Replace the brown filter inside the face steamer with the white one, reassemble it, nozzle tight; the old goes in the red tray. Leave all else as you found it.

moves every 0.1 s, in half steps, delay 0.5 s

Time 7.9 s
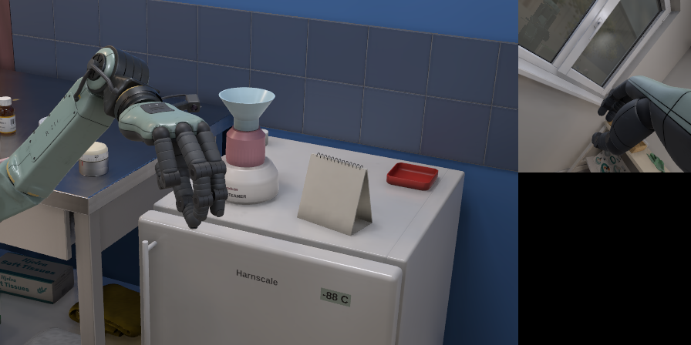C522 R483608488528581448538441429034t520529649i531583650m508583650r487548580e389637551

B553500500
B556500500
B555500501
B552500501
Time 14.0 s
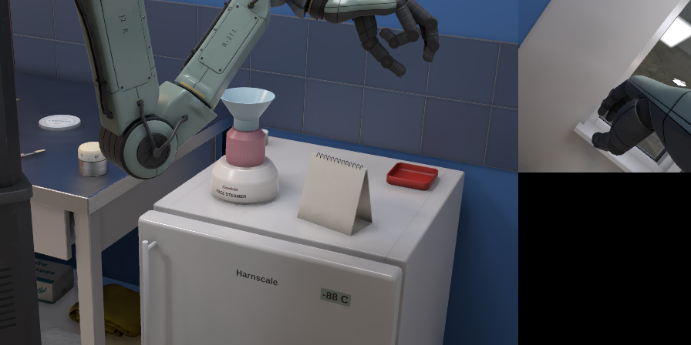C522 R564582588557581486578441481034t520529649i531583650m508583650r487548580e454612560

R429528560501482496500
R424530564501480498500
R421530568501478496500
R419532567501476496500
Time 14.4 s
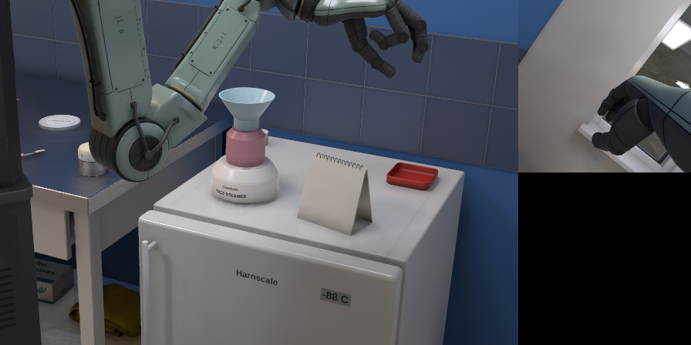C522 R558584592559580489579440484034t520529649i531583650m508583650r487548580e451612558

R418532569501476498500
R421532568501478498500
R420532570501478496500
R420532570501478496500
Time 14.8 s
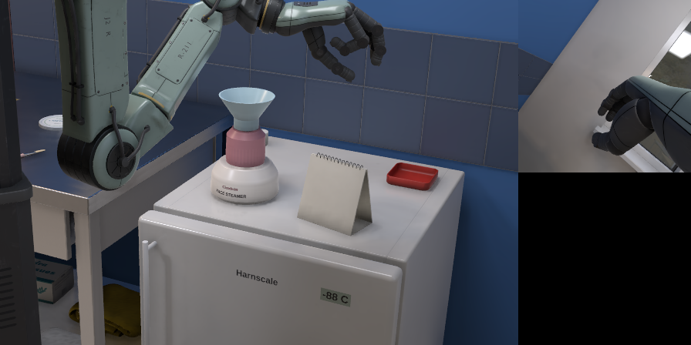C522 R542590606562578497578438495034t520529649i531583650m508583650r487548580e441613549

R420532570502478499500
R419532567502478499500
R419532567501476498500
R420532570501476498500
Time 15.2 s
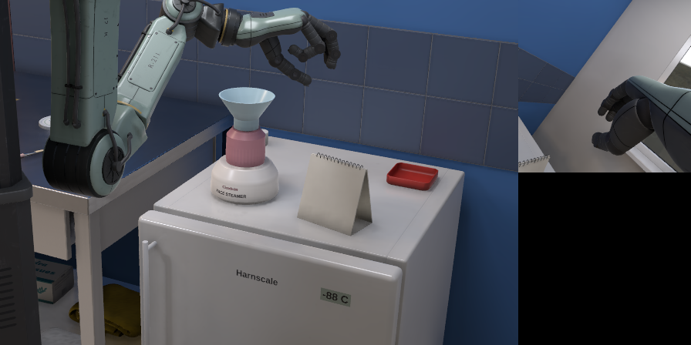C522 R525597621565576508575435508034t520529649i531583650m508583650r487548580e437612539

R420532570501478498500
R423532568501478498500
R431528560501480498500
R440524553501482498500
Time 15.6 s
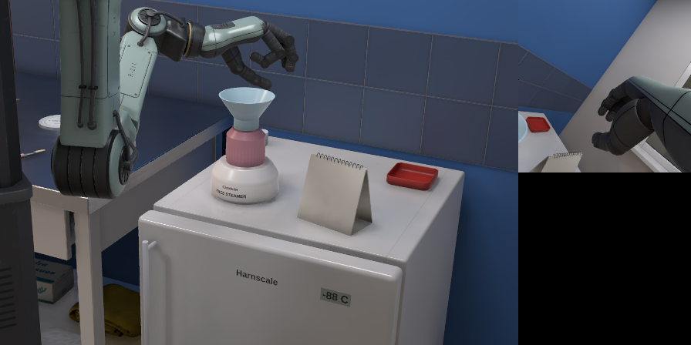C522 R507603637565574519571432519034t520529649i531583650m508583650r487548580e441612535

R449520543501484498500
R460516534500488500500
R480508519
hold
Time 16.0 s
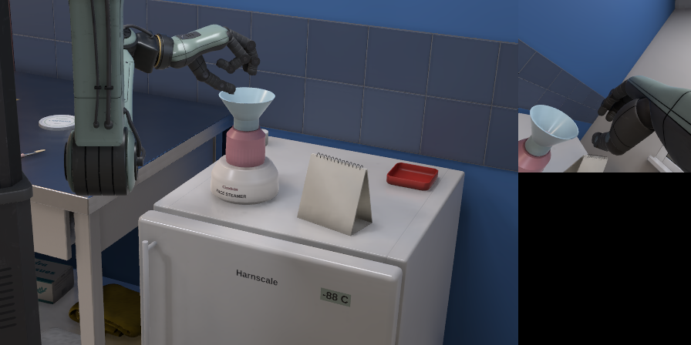C522 R489610652563572530565430530034t520529649i531583650m508583650r487548580e444612538

R500500500
hold
R502502501t500502500i500499500m500498500
R506518508t500505500i500496500m500495500
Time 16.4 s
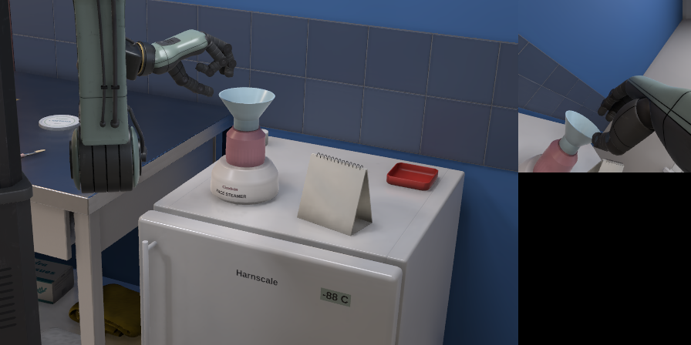C522 R479614661561571536561429536034t520529649i531583650m508583650r487548580e444612542

R512536516t500505500i500496500m500495500
R519548520t500505500i500495500m500495500
R521552521t500504500i500495500m500496500
R520544517t500503499i500499500m500498499
R515532511t501511497i499495499m500494498r500500497
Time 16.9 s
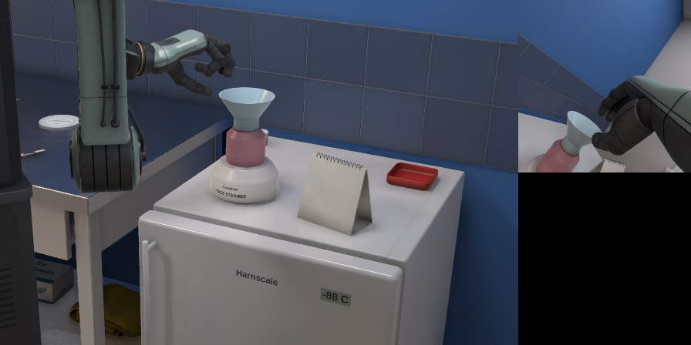C522 R479614661561571536561430536034t520530649i531583650m508582650r487548580e444612543

R509518505t499500500i500499500m500499500r500500501
Rt500505499i500496499m500497499r500500499
Rt499495502i501501501m500503501r500500501
hold
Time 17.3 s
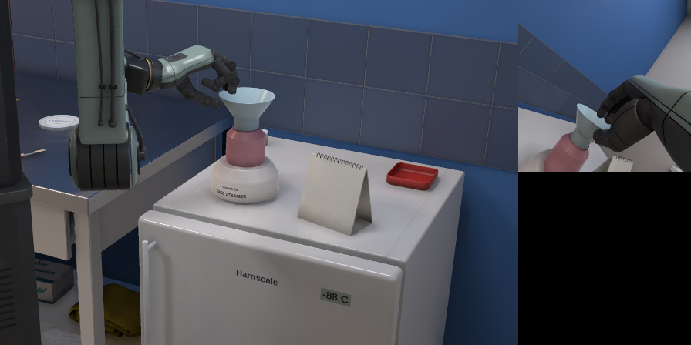C522 R483624665561571536561430536021t520536649i531577650m508576650r487548580e444613545

Rt500497501i500500501m500500501r500500501
Rt500503500i500496500m500496500
Rt500506500i500493500m500495500
Ri500493500m500495500
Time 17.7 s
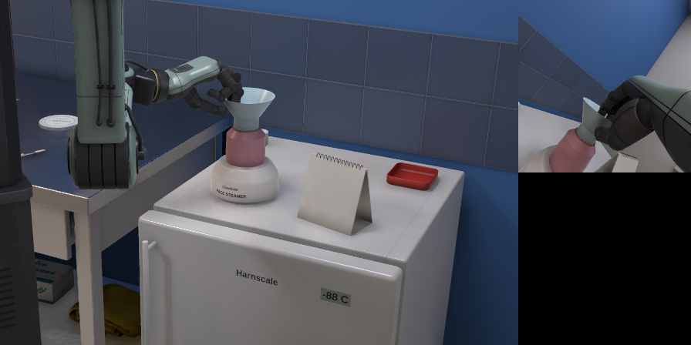C522 R485629667561571536561429536012t520542647i530573649m508572649r487548579e443613546

Rt500505500i500493499m500495500
Rt500505500i500493499m500495500
Rt500505500m500495500
Rt500504498i499498499m500498499
R500500500t501514494i498494497m500495496r500500497
